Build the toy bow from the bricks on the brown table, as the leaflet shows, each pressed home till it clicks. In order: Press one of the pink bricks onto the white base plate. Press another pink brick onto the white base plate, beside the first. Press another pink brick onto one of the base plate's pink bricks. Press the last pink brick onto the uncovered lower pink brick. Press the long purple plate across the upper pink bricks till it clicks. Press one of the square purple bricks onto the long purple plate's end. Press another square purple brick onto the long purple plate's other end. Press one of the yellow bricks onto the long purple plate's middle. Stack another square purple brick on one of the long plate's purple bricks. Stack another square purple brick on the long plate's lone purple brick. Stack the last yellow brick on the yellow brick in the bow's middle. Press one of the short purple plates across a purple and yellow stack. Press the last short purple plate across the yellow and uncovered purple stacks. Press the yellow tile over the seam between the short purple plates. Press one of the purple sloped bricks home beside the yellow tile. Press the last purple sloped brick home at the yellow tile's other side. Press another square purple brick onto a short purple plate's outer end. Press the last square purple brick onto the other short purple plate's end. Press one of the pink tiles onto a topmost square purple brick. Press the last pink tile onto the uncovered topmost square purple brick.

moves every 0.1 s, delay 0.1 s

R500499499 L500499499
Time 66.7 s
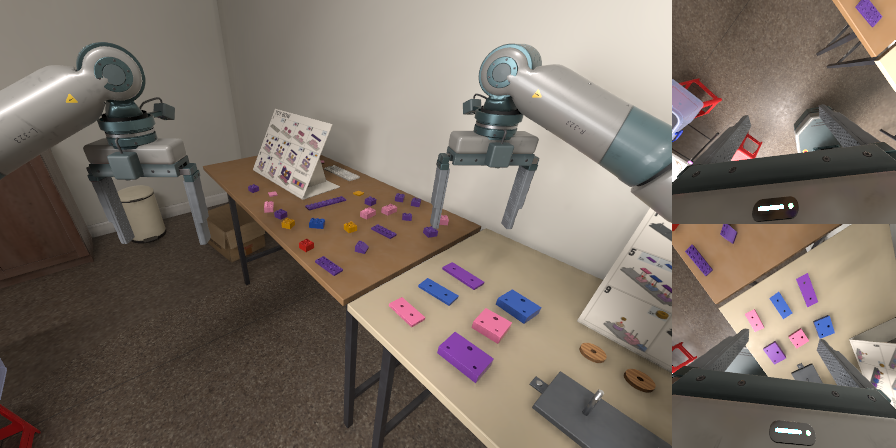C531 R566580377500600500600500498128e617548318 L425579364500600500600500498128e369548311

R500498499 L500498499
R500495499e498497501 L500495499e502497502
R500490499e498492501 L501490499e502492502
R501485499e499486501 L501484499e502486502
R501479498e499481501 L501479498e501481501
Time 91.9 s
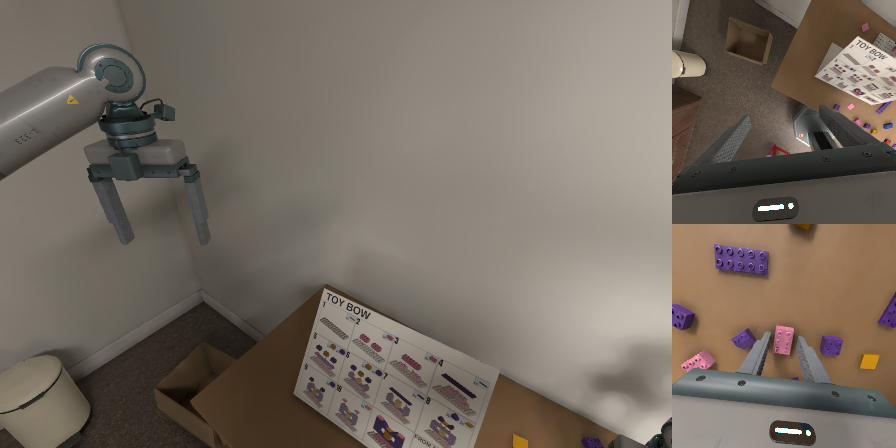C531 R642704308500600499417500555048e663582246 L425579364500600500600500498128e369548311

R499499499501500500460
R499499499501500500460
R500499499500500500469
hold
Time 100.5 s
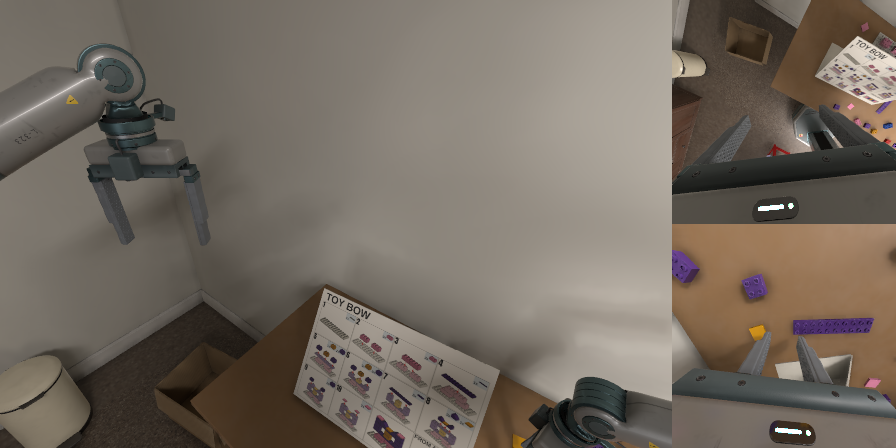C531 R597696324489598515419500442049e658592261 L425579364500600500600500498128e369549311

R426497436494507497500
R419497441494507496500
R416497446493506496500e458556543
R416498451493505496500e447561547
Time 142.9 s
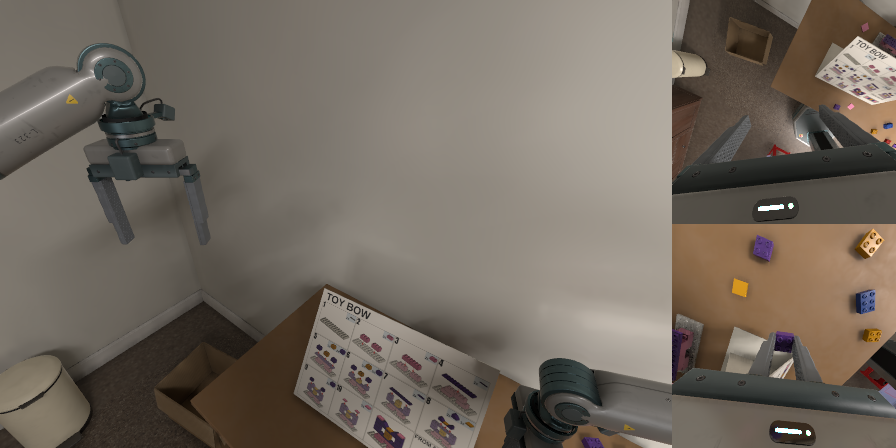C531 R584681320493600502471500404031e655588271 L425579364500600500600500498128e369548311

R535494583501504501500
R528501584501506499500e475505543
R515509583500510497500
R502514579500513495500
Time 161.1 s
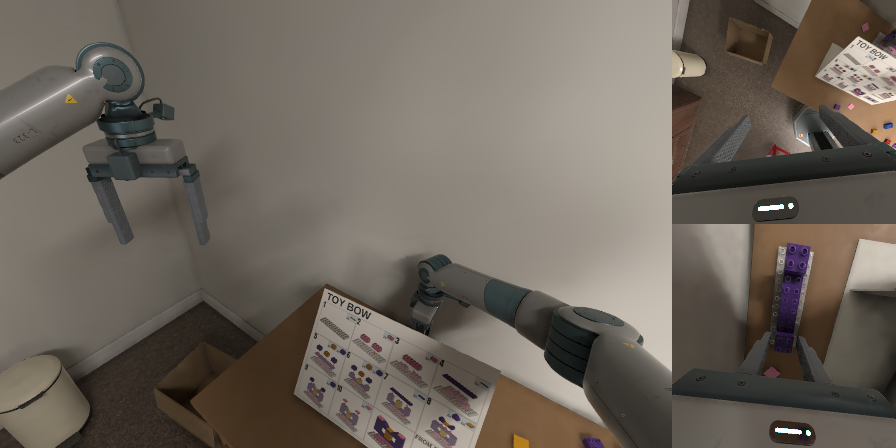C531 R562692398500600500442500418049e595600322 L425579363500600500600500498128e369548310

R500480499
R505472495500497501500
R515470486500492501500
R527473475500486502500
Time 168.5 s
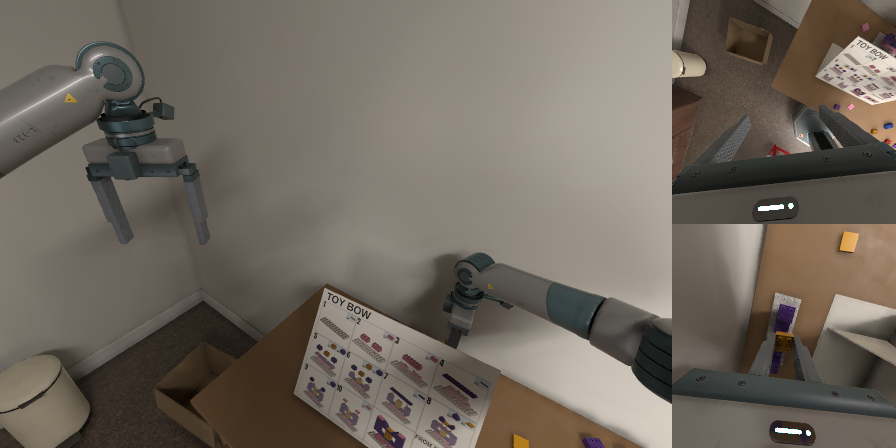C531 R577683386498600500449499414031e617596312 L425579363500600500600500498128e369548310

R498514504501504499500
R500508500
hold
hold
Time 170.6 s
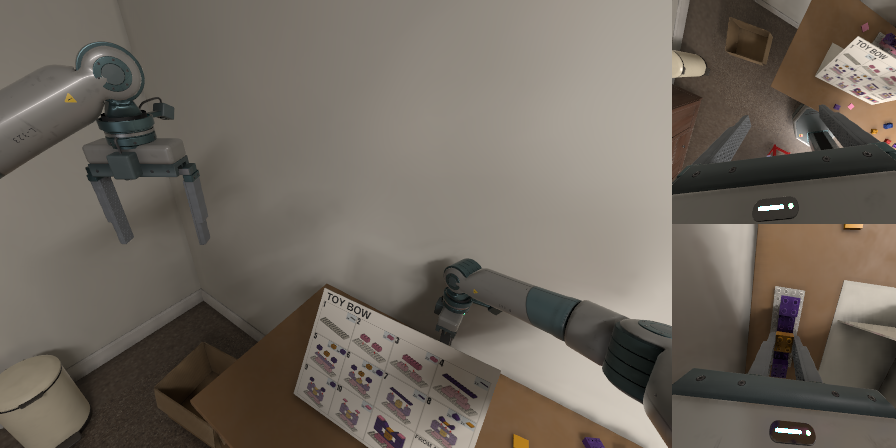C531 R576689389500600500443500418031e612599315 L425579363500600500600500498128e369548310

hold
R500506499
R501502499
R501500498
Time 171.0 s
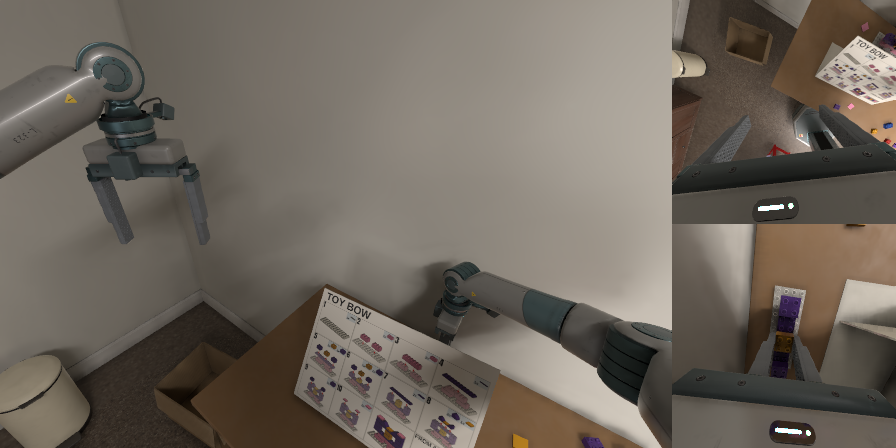C531 R576692390500600500443500418031e611601316 L425579364500600500600500498128e369548311

hold
hold
hold
R500500499500500500518
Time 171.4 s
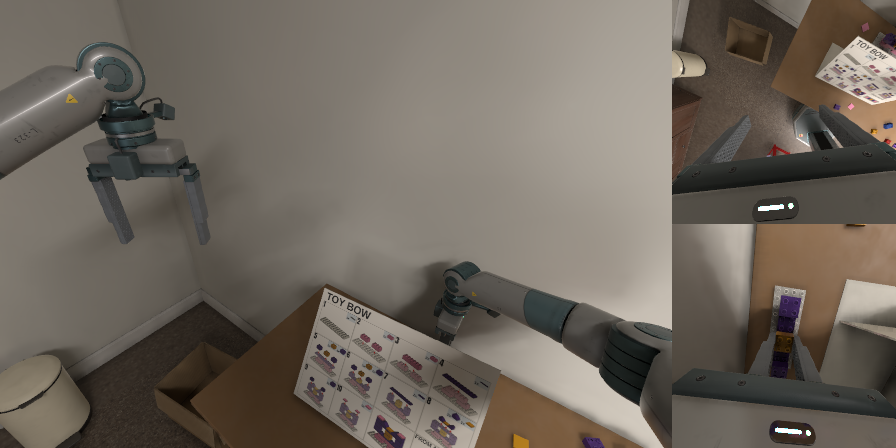C531 R576691389500600500443500418031e611600315 L425579364500600500600500498128e369548310

hold
hold
hold
R501496498
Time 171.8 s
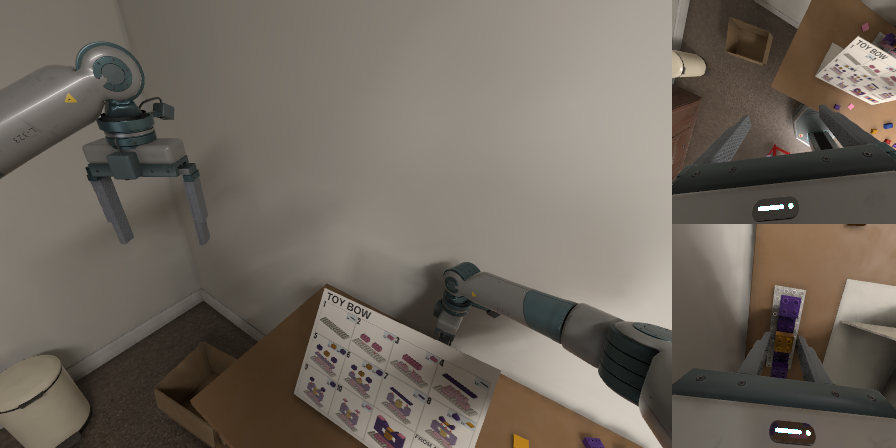C531 R576692389500600500443500418049e611600315 L425579363500600500600500498128e369548310

R501487498
R502477497
R512472490
R524474480500499500500
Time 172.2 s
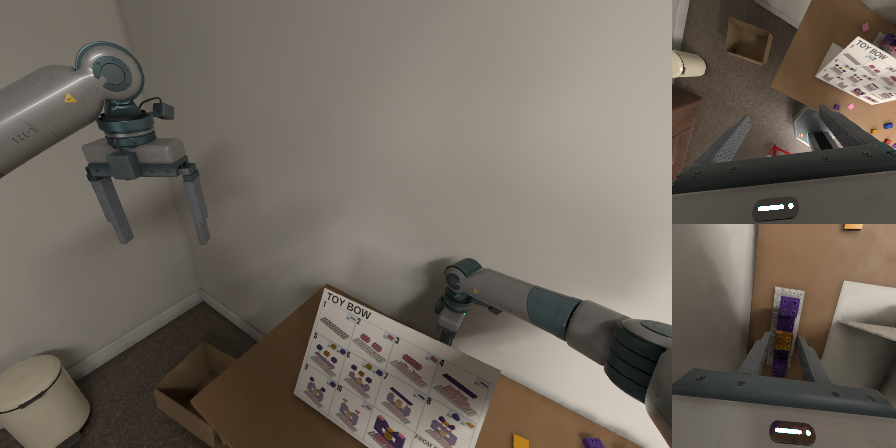C531 R576687389500600500443500418049e612599314 L425579363500600500600500498128e369548310

R540482465500498500500
R548491453
R555501441500497501500
R557509432500497501500e558492444
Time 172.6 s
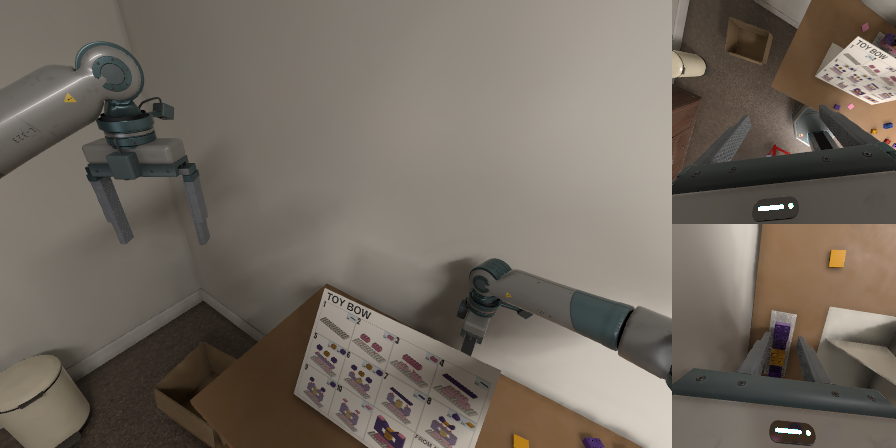C531 R588682378500600501444501417049e626595306 L425579363500600500600500498128e369548310

R557515423499496501500
R554519418499496500500
R550521416499496500500
R545522417499497500500
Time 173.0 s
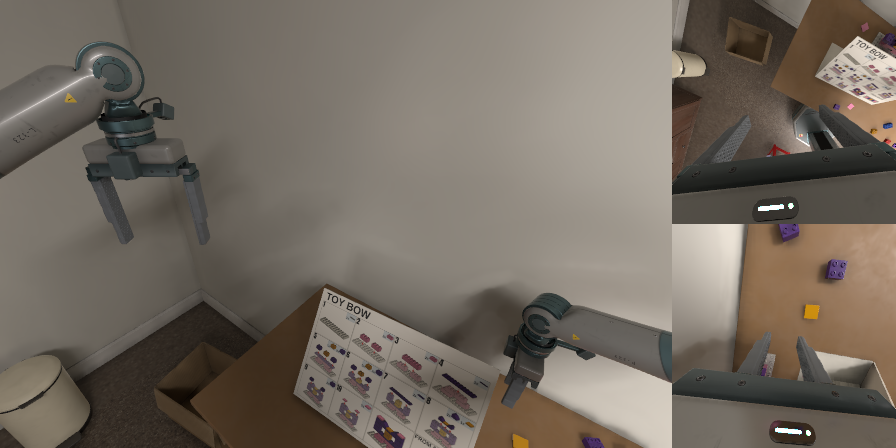C531 R607687353500600501448501415049e645592286 L425579363500600500600500498128e369548310

R539521422499497500500
R533519429499497500500
R525515444
R517511459499498500500
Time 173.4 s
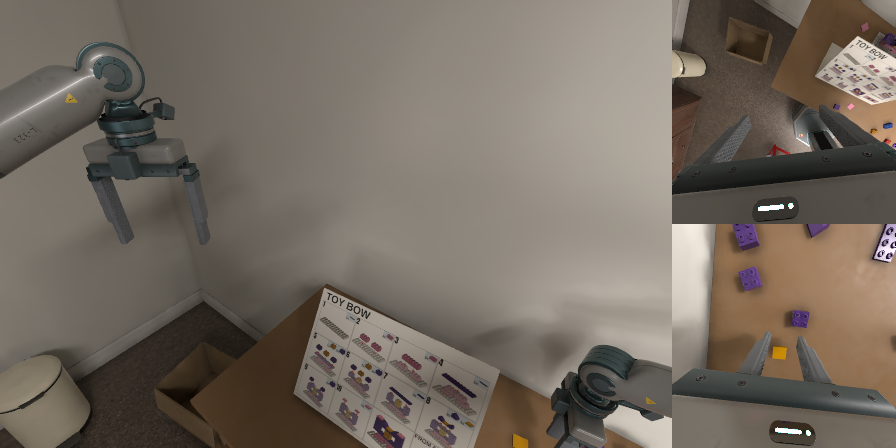C531 R619694329500600501451501413049e657588265 L425579364500600500600500498128e369548311

R509506476
hold
hold
hold
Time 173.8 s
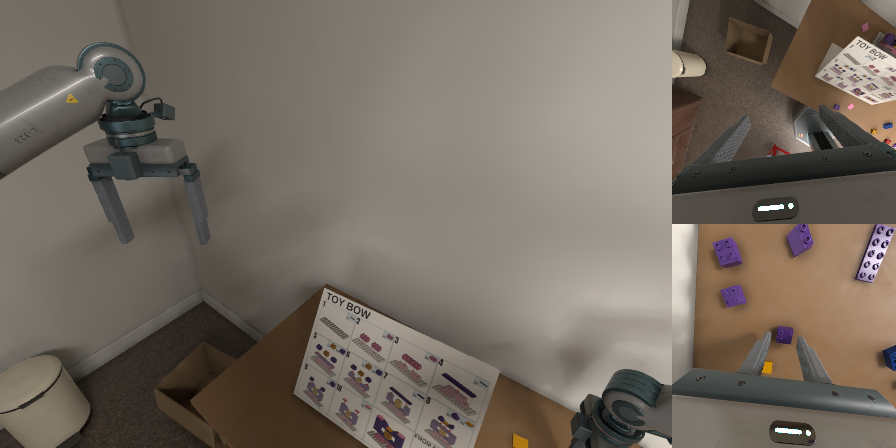C531 R623697321500600500452500412049e660586257 L425579364500600500600500498128e369548311

hold
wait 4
R500509499
R500518499
R500522498
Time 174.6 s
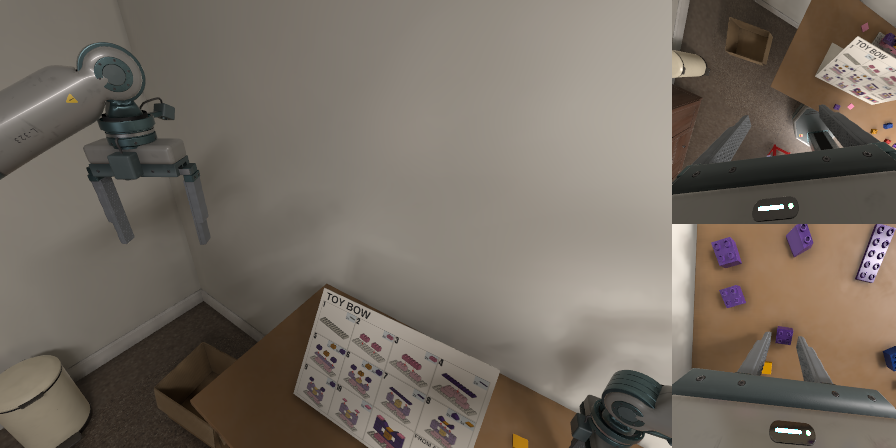C531 R623698321500600500452500412049e660586257 L425579364500600500600500498128e369548311

R501518499
R500511499
hold
hold
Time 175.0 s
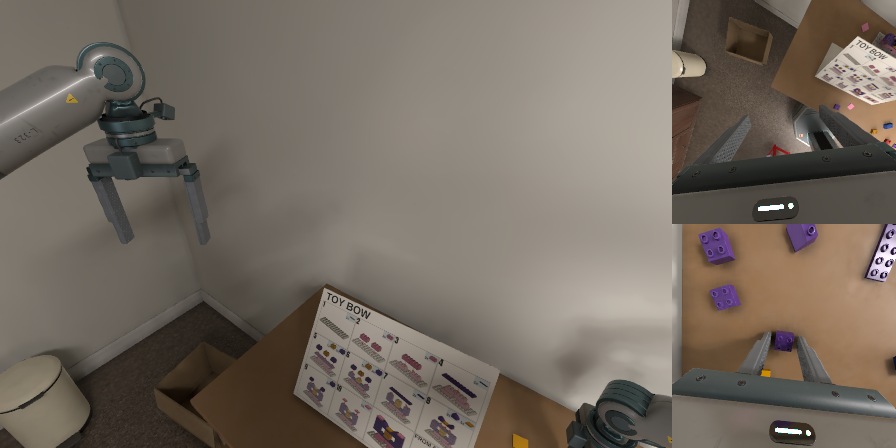C531 R623704320500600499452499412049e659590259 L425579364500600500600500498128e369548311

hold
R499499499501500500460
R499499499501500500460
R500499499500500500469
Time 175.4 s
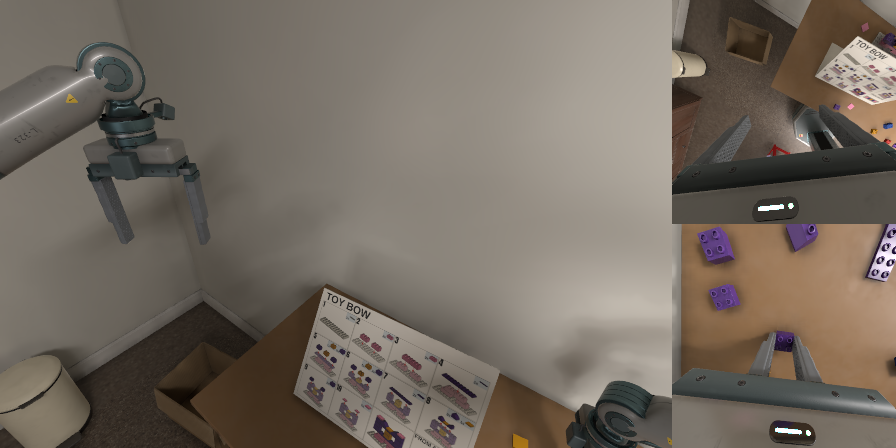C531 R623704320500600500452500412031e659590259 L425579364500600500600500498128e369548311

hold
R500496500
R499486500
R498473502e503487500
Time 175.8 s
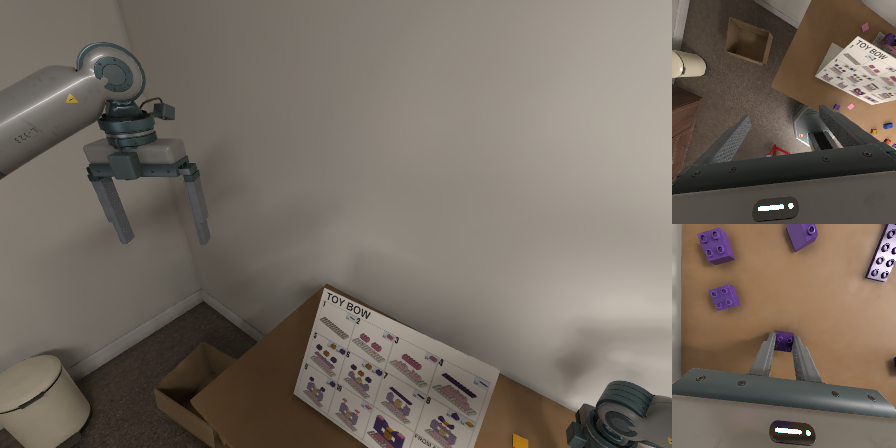C531 R623704320500600500452500412030e659590259 L425579364500600500600500498128e369548311

R492465514501501500500
R484463530
R475465548500502500500
R468467562500503500500
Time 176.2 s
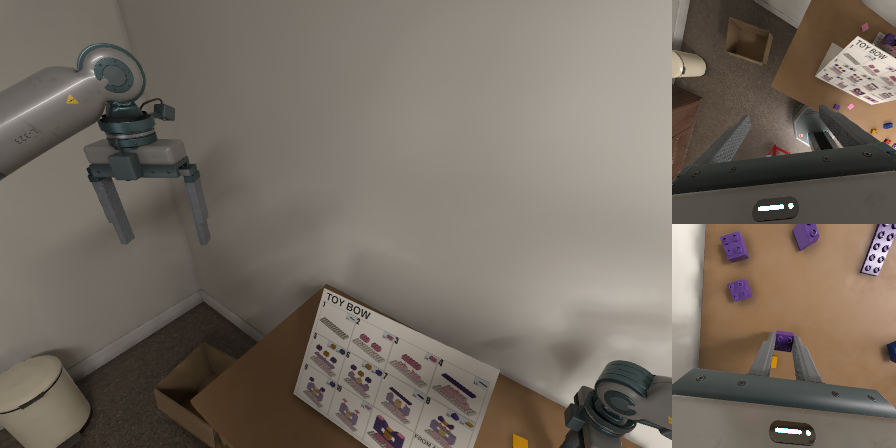C531 R620694326500600501451501413030e659586260 L425579364500600500600500498128e369548311

R462471572500503500500
R457474578500504500500
R453478579500504500500e455511571
R452482577500504500500e450509570
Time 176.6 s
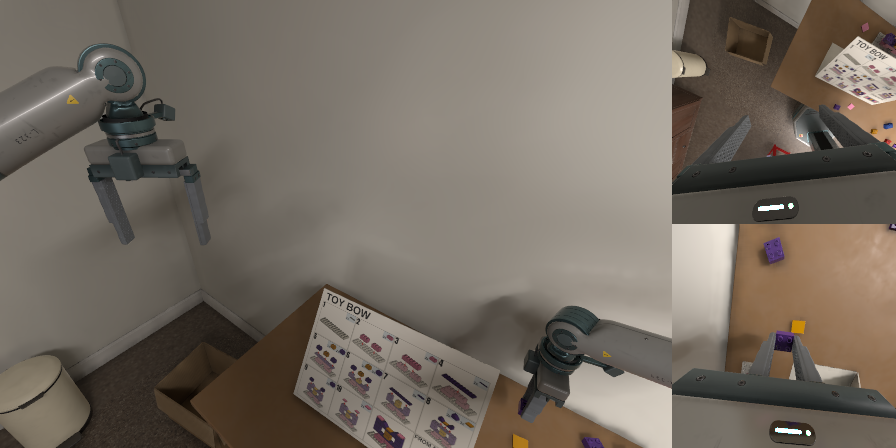C531 R608685350499600500448499415030e651590277 L425579364500600500600500498128e369548311

R453489570501504499500e447508565
R457495562501504499500
R464501549501504499500
R474505535501503499500
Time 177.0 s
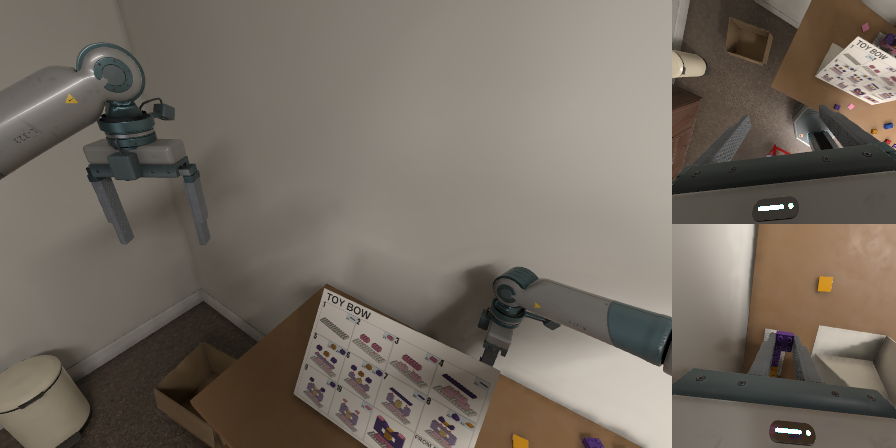C531 R594682373499600499444499417030e635593298 L425579363500600500600500498128e369548310

R485508519
R493509509
R498507502
hold
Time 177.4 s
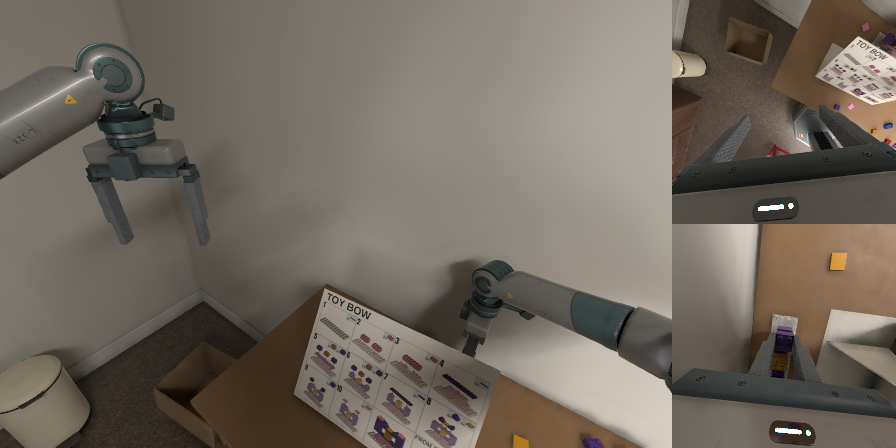C531 R588684380500600500442500418030e626595306 L425579363500600500600500498128e369548310

hold
hold
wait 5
R500500498
R501501498
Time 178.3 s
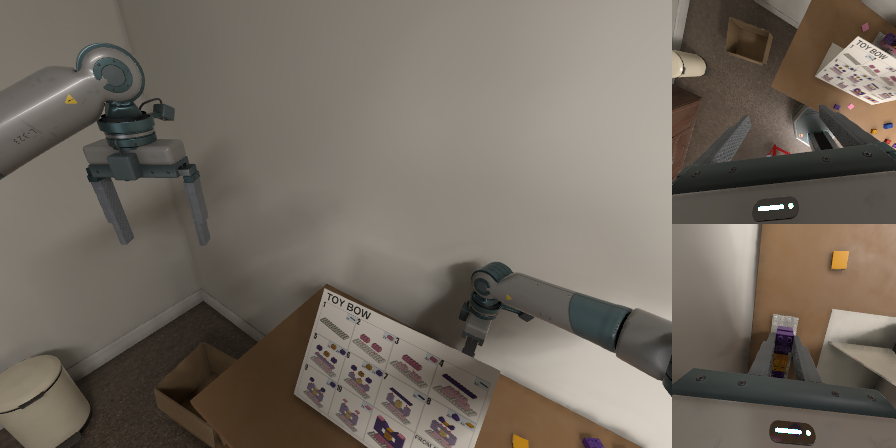C531 R588685380500600500442500418030e625596306 L425579363500600500600500498128e369548310

hold
R501502499
R500507499
R499512499
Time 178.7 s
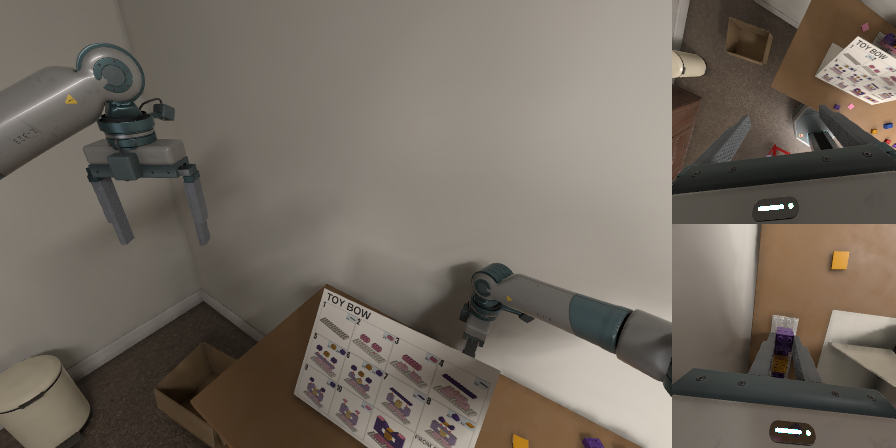C531 R588686380500600500442500418030e625596306 L425579363500600500600500498128e369548310

R499511499
hold
R500508499
R500505498
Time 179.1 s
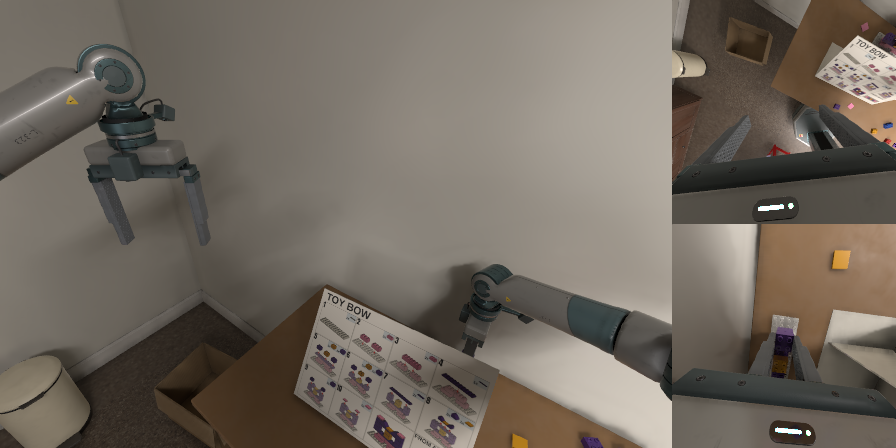C531 R589686382500600501442500418030e625597308 L425579364500600500600500498128e369549312

R500504498
hold
hold
hold
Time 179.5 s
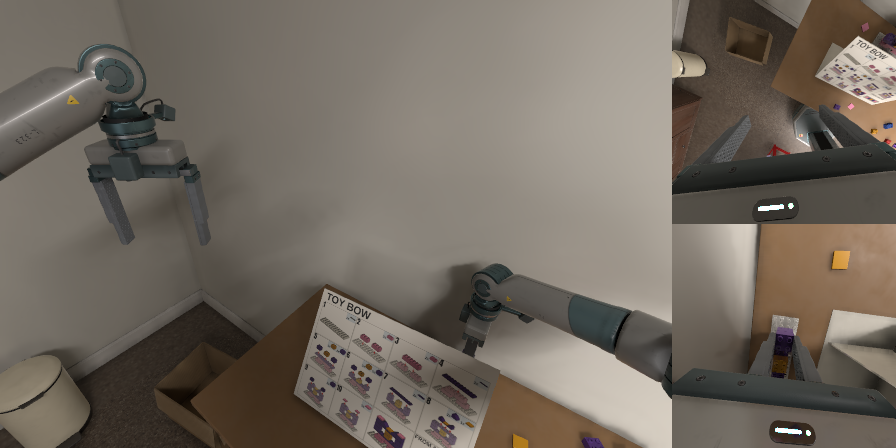C531 R589686381500600500442500418030e625596307 L425579364500600500600500498128e369549311

R500502499
R500500499
R499500499
hold
hold
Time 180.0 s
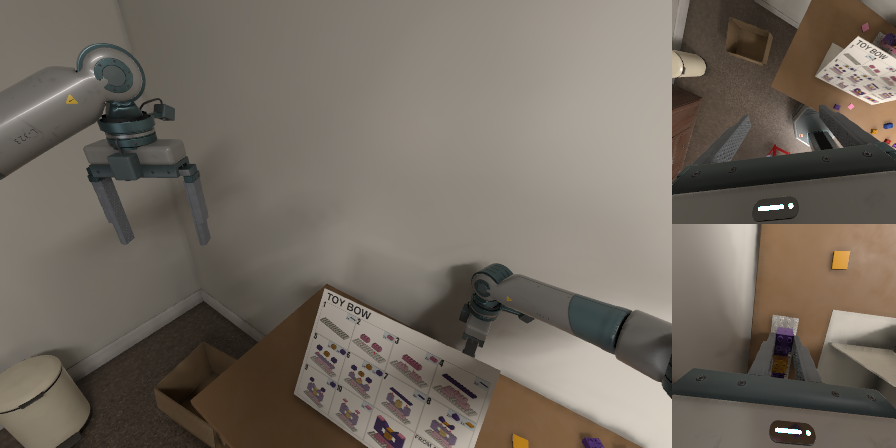C531 R589686380500600500442500418030e625596306 L425579364500600500600500498128e369548310

R499501499
R499506499
R500511499
R500512499
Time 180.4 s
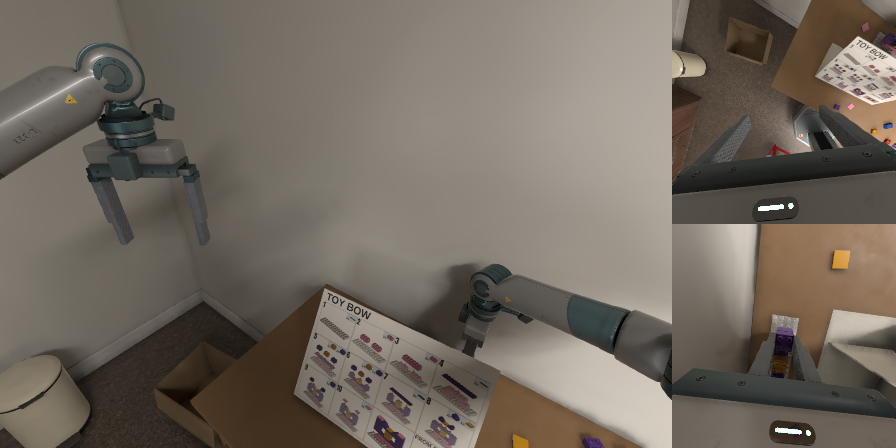C531 R588687381500600500442500418030e625596307 L425579363500600500600500498128e369548310

hold
R500505499
R500502499
R500501499
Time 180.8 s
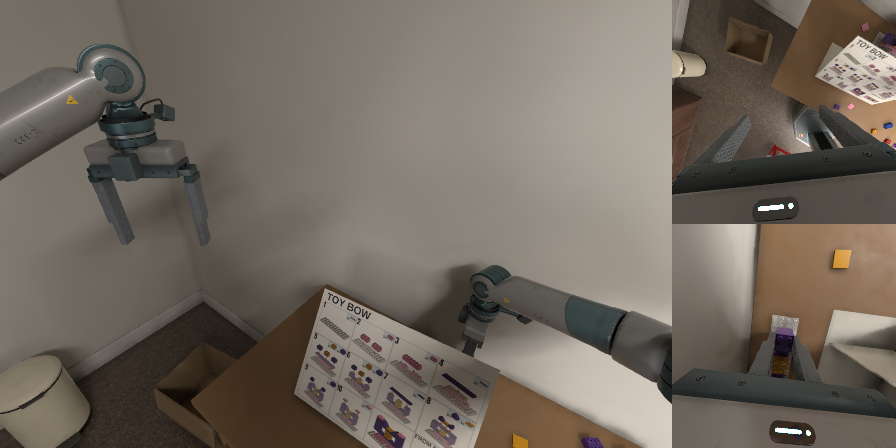C531 R589687381500600500442500418030e625597307 L425579364500600500600500498128e369549311

hold
hold
hold
R500501498500500500518
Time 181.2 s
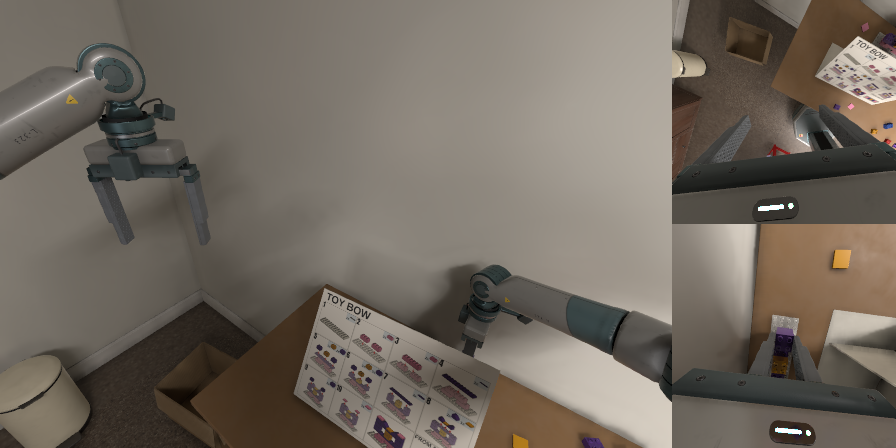C531 R588687381500600500442500418030e625597307 L425579364500600500600500498128e369548311

hold
hold
hold
R501492499
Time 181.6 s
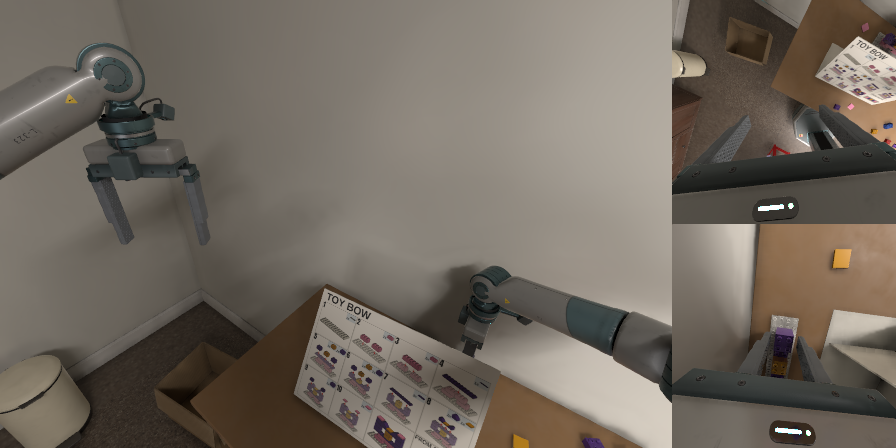C531 R588688380500600500443500418048e625597306 L425579363500600500600500498128e369548310

R501481499
R507473495501503500500
R517471486501507501500
R532477475501513502500
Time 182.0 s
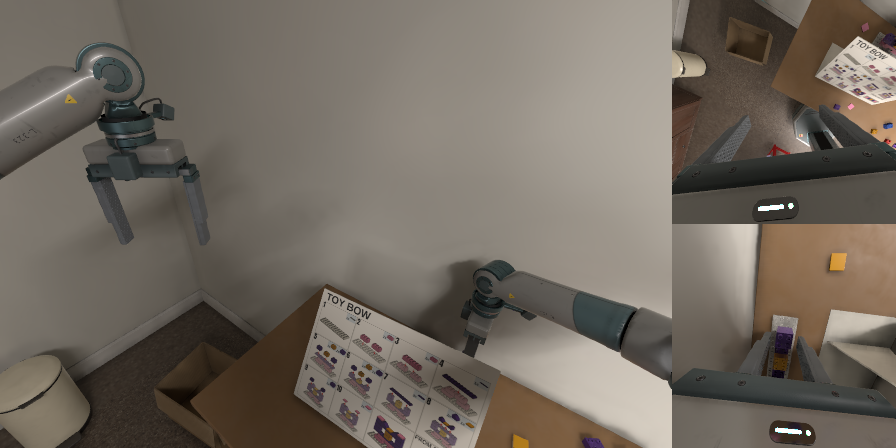C531 R589682380500600501441501419048e627595306 L425579363500600500600500498128e369548310

R545484465502518503500
R556493458502523503500
R564501452503526503500
R570508449503529503500
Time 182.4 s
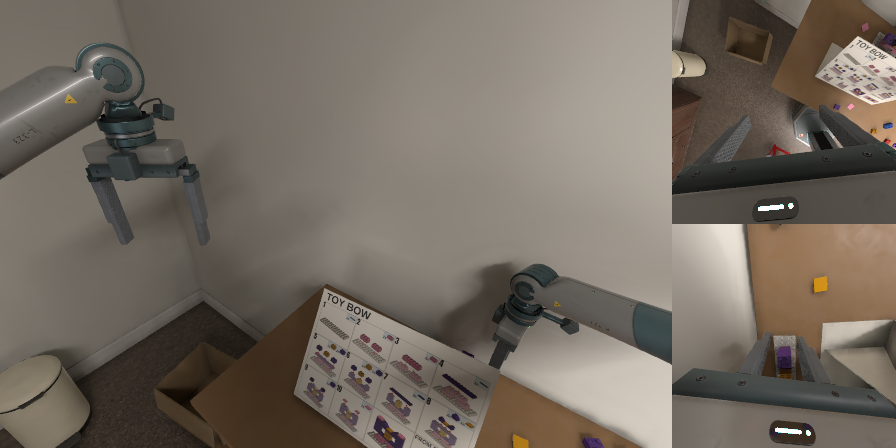C531 R604678369498600503426501433048e640591294 L425579363500600500600500498128e369548310

R574514448503530503500
R576518448503531502500
R577522449504531502500
R575524452504530501500
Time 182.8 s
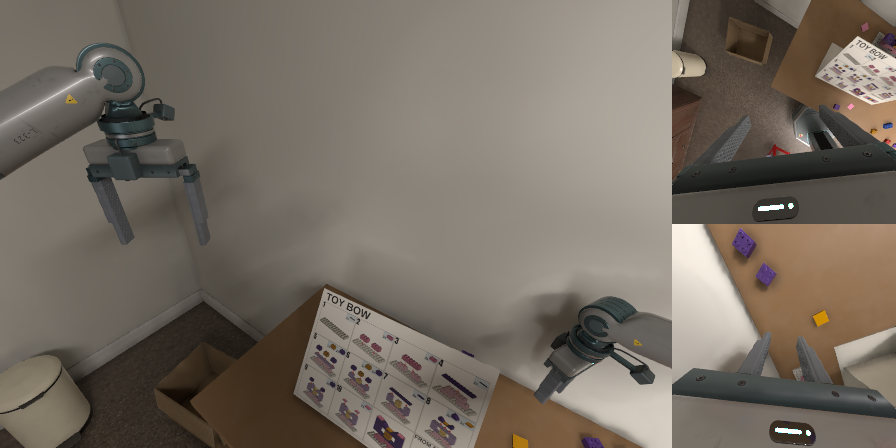C531 R628683352497600508407500462048e654588272 L425579364500600500600500498128e369548311

R573525454504529501500
R567525459504526500500
R559523463504524500500
R549519470503520499500
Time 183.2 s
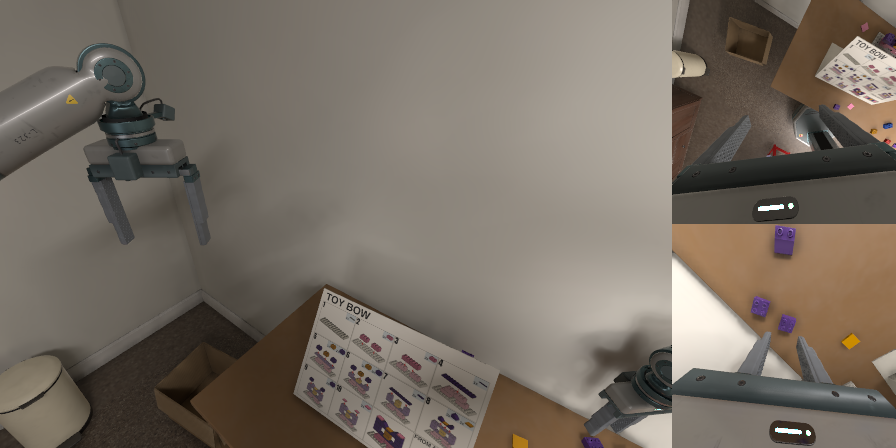C531 R652691338499599513400500494048e661584255 L425579364500600500600500498128e369548311

R536515477502515499500
R523509485501509499500
R511504492501505500500
hold
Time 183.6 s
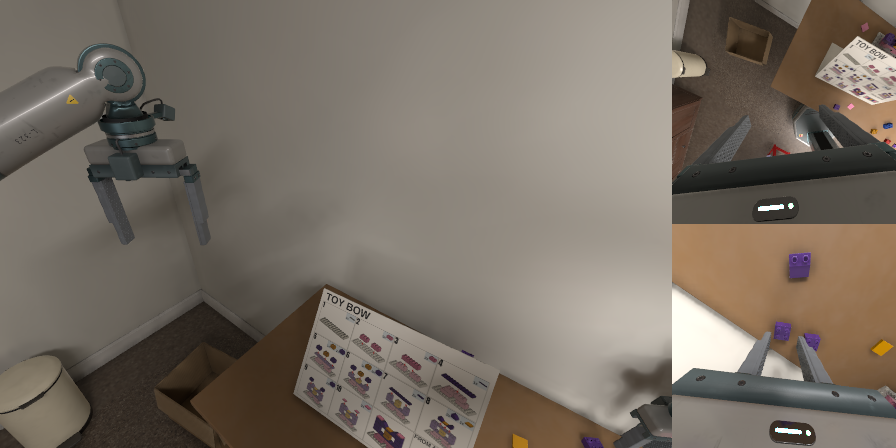C531 R664696331502599515401500511048e663583249 L424579364500600500600500498128e369548311

R501499498
hold
hold
R499509499e498503508
R500518498e496508510
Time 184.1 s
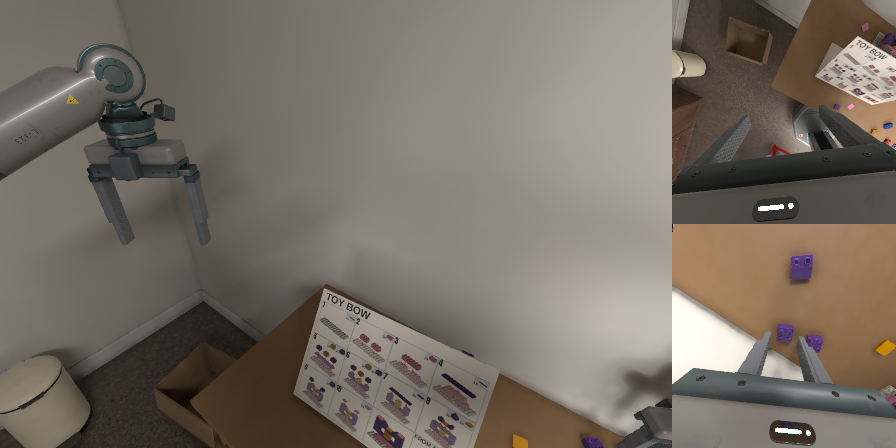C531 R664697330502599516401500512048e663583248 L425579364500600500600500498128e369548311

R499521499
R500518499
R499511499
hold
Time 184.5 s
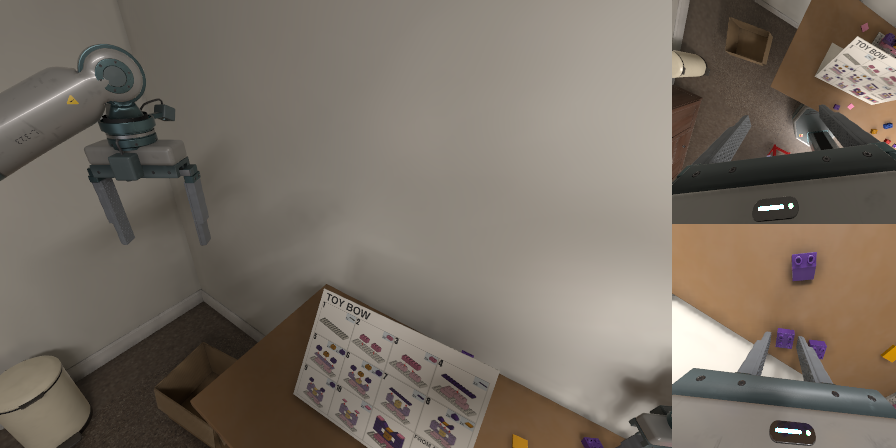C531 R664703330501599516401499512048e662585251 L425580364500600500600500498128e369549311

hold
hold
hold
hold
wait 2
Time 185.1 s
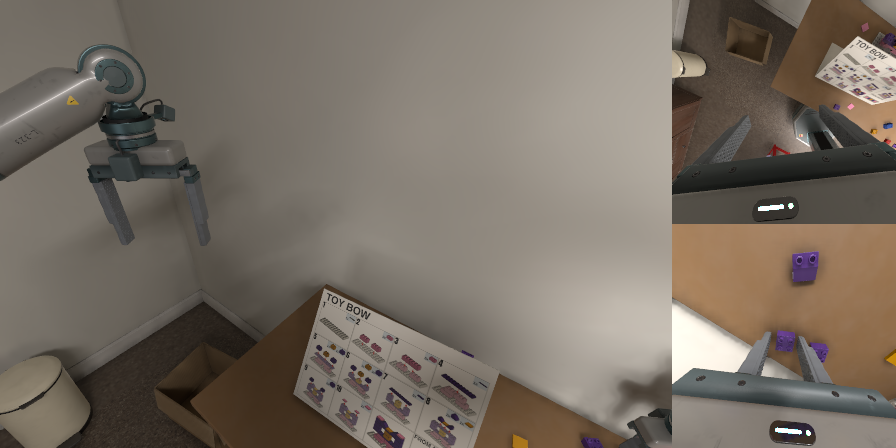C531 R665705330502599516401500512048e662586251 L424580364500600500600500498128e369549311

R498498500
hold
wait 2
R499499499500500500460
R499499499500500500460
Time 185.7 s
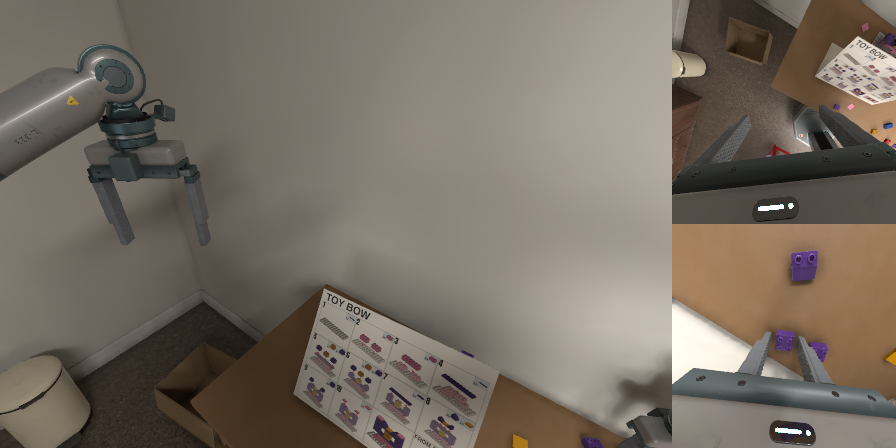C531 R664705330502599516401500512048e662586251 L425580364500600500600500498128e369549311

R500499499500500500460
hold
R499496499
R499485499
R497473500
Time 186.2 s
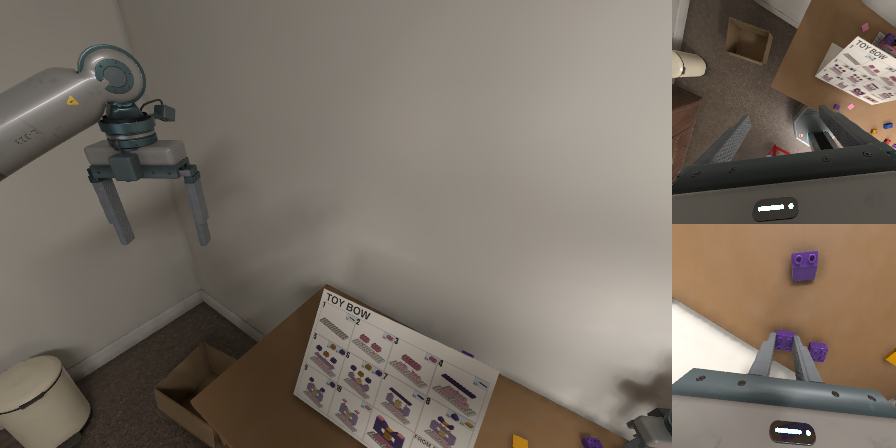C531 R664704330502599516401500512031e662586251 L425580364500600500600500498128e369549311

R488465507500497499500
R475463515500493500500
R460465526500488500500
R449467533500485500500
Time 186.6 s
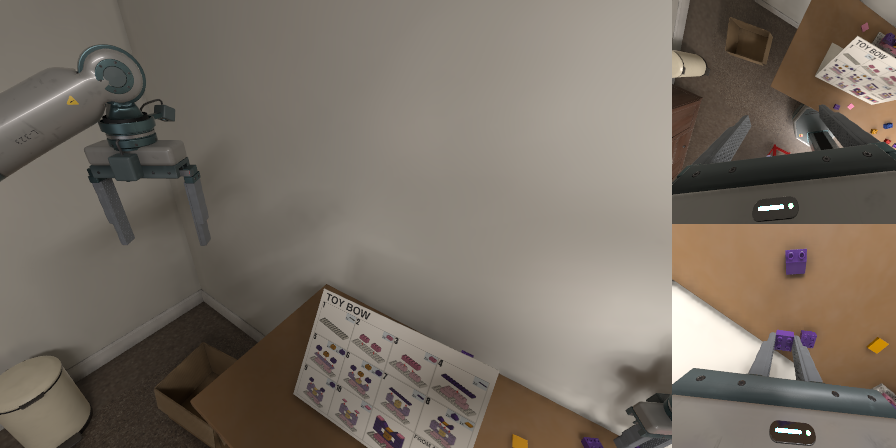C531 R660694333501599516400500508031e663582250 L424579364500600500600500498128e369549311

R439471540500482500500
R431473545500480500500
R425475549500478500500
R420477552500477500500e475516558
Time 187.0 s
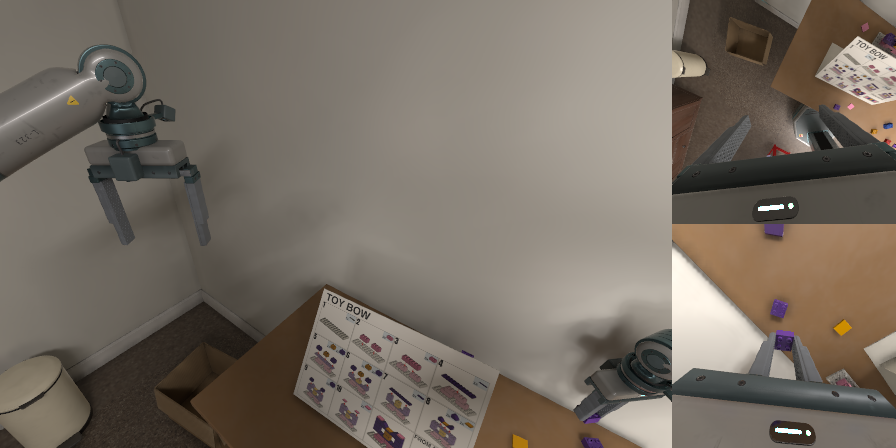C531 R640685346498599516401500487031e660584257 L425580364500600500600500498128e369549311

R417479554500476500500e469515564
R416481555500475500500e463514568
R416485555500475500500
R416488555500475500500
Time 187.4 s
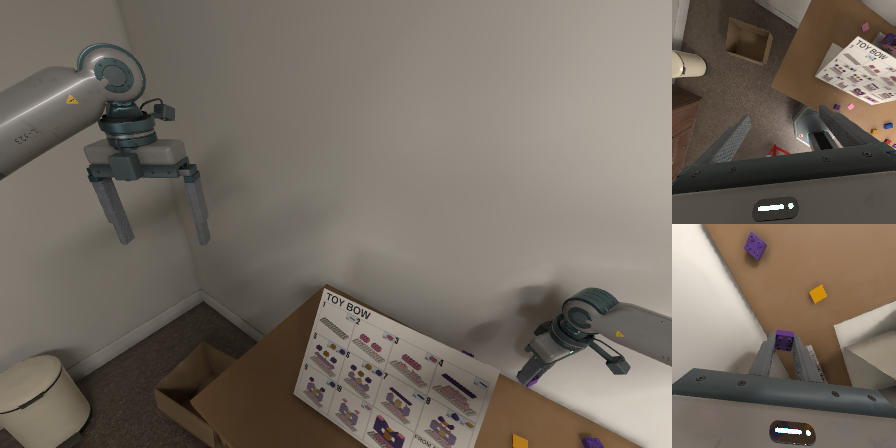C531 R613678365494599514408500460031e652589276 L425579364500600500600500498128e369548311

R418493553501476500500
R421498551501476500500
R426503547501478500500
R432508543501479500500
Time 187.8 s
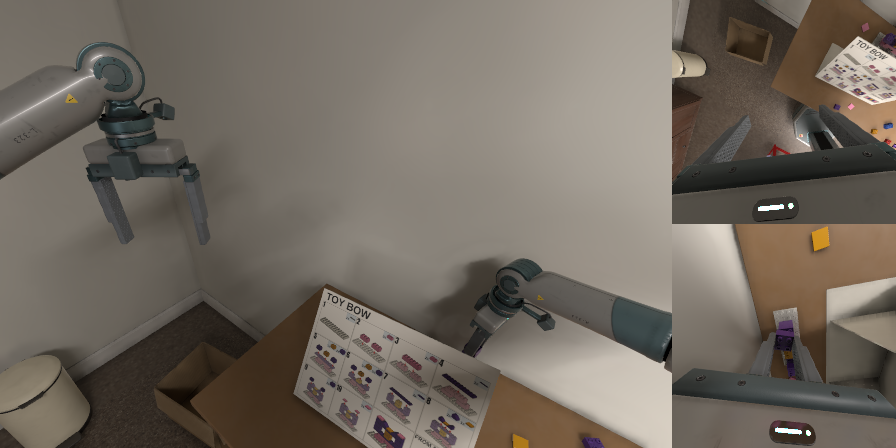C531 R587676383490599512423499436031e635593298 L425579363500600500600500498128e369548310

R440511538501482500500
R449514532501484500500
R461513524501488500500
R473511517501492500500
